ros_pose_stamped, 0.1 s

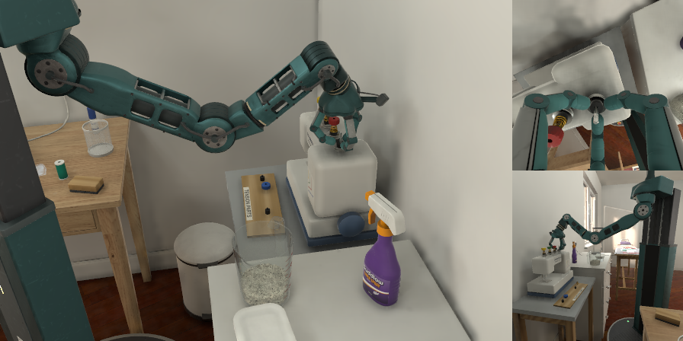R 504 -407 260, 2 -3 -100, -100 9 -2, 24, tips 0 -21 136, 17 10 136, -17 10 136. Base. Camera -475 -979 909, 64 55 -53, 63 -78 -5
pose: {position: {x: 0.5044, y: -0.4067, z: 0.2604}, orientation: {x: 0.675, y: -0.738, z: 0.018, w: 0.003}}
gripper: {position: 0.0236}
thumb: {thumb_x: 0.0000, thumb_y: -0.0211, thumb_z: 0.1361}
index: {index_x: 0.0168, index_y: 0.0097, index_z: 0.1365}
middle: {middle_x: -0.0171, middle_y: 0.0099, middle_z: 0.1360}
base: {forward: 0.0000, left: 0.0000, turn_left: 0.000}

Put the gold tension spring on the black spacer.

pose: {position: {x: 0.5045, y: -0.4065, z: 0.2606}, orientation: {x: 0.675, y: -0.738, z: 0.018, w: 0.003}}
gripper: {position: 0.0299}
thumb: {thumb_x: 0.0000, thumb_y: -0.0236, thumb_z: 0.1361}
index: {index_x: 0.0202, index_y: 0.0122, index_z: 0.1365}
middle: {middle_x: -0.0197, middle_y: 0.0115, middle_z: 0.1360}
base: {forward: -0.0002, left: 0.0000, turn_left: 0.000}
